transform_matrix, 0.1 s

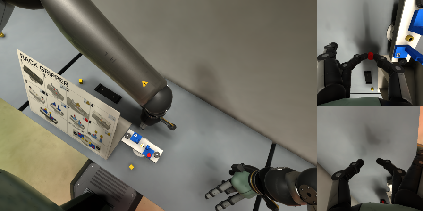R 402 -417 1003, -1 0 -100, -96 27 1, 30, tips 0 -25 145, 23 103 129, 0 23 147, -23 103 129. L 445 -56 957, 4 7 -100, -99 14 -3, 10, tips 0 16 145, 23 -82 143, 0 -12 146, -23 -87 141. Base. Camera 274 -121 1582, 37 10 -93, 51 -85 11
right matrix: -0.269 -0.963 -0.006 0.402 -0.963 0.269 0.002 -0.417 0.000 0.007 -1.000 1.003; gripper: 0.030; thumb: 0.000 -0.025 0.145; index: 0.023 0.103 0.129; middle: 0.000 0.023 0.147; ring: -0.023 0.103 0.129
left matrix: -0.133 -0.990 0.037 0.445 -0.988 0.136 0.071 -0.056 -0.075 -0.027 -0.997 0.957; gripper: 0.010; thumb: 0.000 0.016 0.145; index: 0.023 -0.082 0.143; middle: 0.000 -0.012 0.146; ring: -0.023 -0.087 0.141
base: 0.000 0.000 0.000

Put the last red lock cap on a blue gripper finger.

right matrix: -0.270 -0.963 -0.006 0.402 -0.963 0.270 0.001 -0.418 0.000 0.006 -1.000 1.003
left matrix: -0.235 -0.971 0.035 0.412 -0.968 0.237 0.079 -0.047 -0.085 -0.015 -0.996 0.969; gripper: 0.000; thumb: 0.000 0.006 0.141; index: 0.023 -0.078 0.145; middle: 0.000 0.002 0.140; ring: -0.023 -0.090 0.139
